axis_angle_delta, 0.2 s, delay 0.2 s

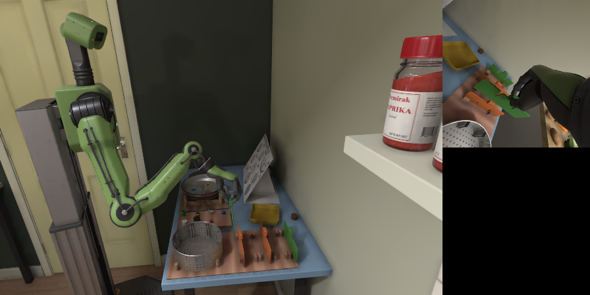R 476 -351 224, 1 -30 -95, 94 -32 11, 7, tips 16 38 125, 22 59 124, 4 59 123, -10 40 66. Base. Camera 202 -1084 720, 30 89 -35, 94 -34 -5

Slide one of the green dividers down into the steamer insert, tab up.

position: -8.2 2.5 -1.2; rotation: 0.44 0.84 -0.33 3.8; gripper: 0.0; thumb: 0.1 1.9 -0.7; index: -0.1 -0.8 -0.3; middle: 0.0 -0.8 -0.4; ring: 0.0 0.0 0.0
base: 0.0 0.0 0.0
